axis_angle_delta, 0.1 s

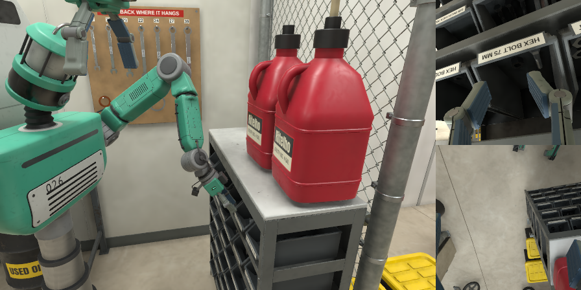R 410 -240 606, 0 0 -100, 0 100 0, 116. L 541 218 110, 60 8 -80, -17 98 -3, 42. Base. Camera 632 -599 633, -16 93 -34, 99 17 0

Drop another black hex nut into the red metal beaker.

right position: 0.1 0.1 0.0; rotation: -0.32 0.94 0.09 0.1
left position: 2.2 0.3 -1.9; rotation: -0.21 -0.98 0.00 9.4; gripper: 3.8
base: 0.0 0.0 0.0
